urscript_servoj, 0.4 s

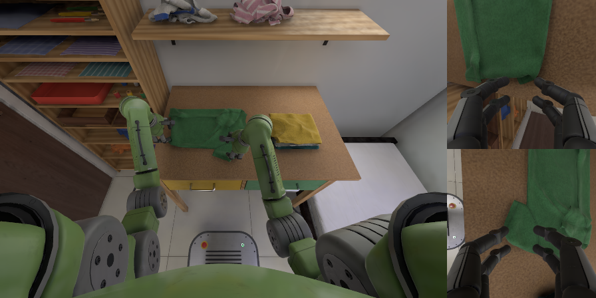R joints -15 -24 64 81 51 -119 56, 497 -37 894, 34 27 -90, 94 0 35, 40, tips 19 -28 147, 18 28 147, -18 28 147, -18 -28 147. L joints 13 2 42 78 54 -130 36, 581 280 892, 35 -5 -94, -94 0 -35, 40, tips 18 28 147, 18 -28 147, -18 -28 147, -18 28 147. Torso joints 669. Base. Head 0 57. Camera 95 1 1503, 54 0 -84, 0 -100 0
servoj([-0.2650, -0.4213, 1.1149, 1.4079, 0.8875, -2.0843, 0.9773]) # right
rq_move(174) # right
set_thumb([0.019, -0.028, 0.147]) # right
set_index([0.018, 0.028, 0.147]) # right
set_middle([-0.018, 0.028, 0.147]) # right
set_ring([-0.018, -0.028, 0.147]) # right
servoj([0.2203, 0.0422, 0.7312, 1.3656, 0.9401, -2.2627, 0.6342]) # left
rq_move(173) # left
set_thumb([0.018, 0.028, 0.147]) # left
set_index([0.018, -0.028, 0.147]) # left
set_middle([-0.018, -0.028, 0.147]) # left
set_ring([-0.018, 0.028, 0.147]) # left
set_torso([0.669])
set_base([0.000, 0.000, 0.0000])
set_head([-0.0008, 0.9997])

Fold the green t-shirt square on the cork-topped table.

servoj([-0.2667, -0.4279, 1.1184, 1.4136, 0.8872, -2.0858, 0.9789]) # right
servoj([0.2218, 0.0360, 0.7369, 1.3699, 0.9444, -2.2665, 0.6360]) # left
set_thumb([0.018, 0.028, 0.146]) # left
set_ring([-0.018, 0.027, 0.147]) # left
set_base([-0.002, 0.000, 0.0012])
